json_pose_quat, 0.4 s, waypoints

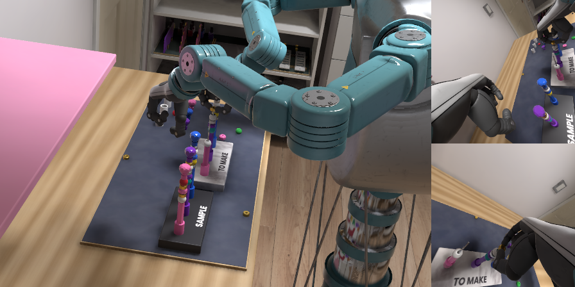R 420 -38 164, 4 -2 -100, 86 -50 4, 4, tips 18 33 106, 19 59 108, 7 45 65. L 492 226 237, 0 0 -100, -76 65 0, 14, tips 18 -27 107, 17 -68 108, 6 -44 74. Base. Camera 305 1497 939, 6 -87 -49, -99 -12 10
{"right": {"position": [0.420, -0.038, 0.164], "rotation": [0.017, 0.866, 0.499, 0.011], "gripper": 0.004, "thumb": [0.018, 0.033, 0.106], "index": [0.019, 0.059, 0.108], "middle": [0.007, 0.045, 0.065]}, "left": {"position": [0.492, 0.226, 0.237], "rotation": [0.000, 0.421, -0.907, 0.001], "gripper": 0.014, "thumb": [0.018, -0.027, 0.107], "index": [0.017, -0.068, 0.108], "middle": [0.006, -0.044, 0.074]}, "base": [0.000, 0.000, 0.000]}

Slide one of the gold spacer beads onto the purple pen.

{"right": {"position": [0.419, -0.037, 0.155], "rotation": [0.016, 0.866, 0.499, 0.011], "gripper": 0.000, "thumb": [0.017, 0.034, 0.105], "index": [0.019, 0.054, 0.106]}}
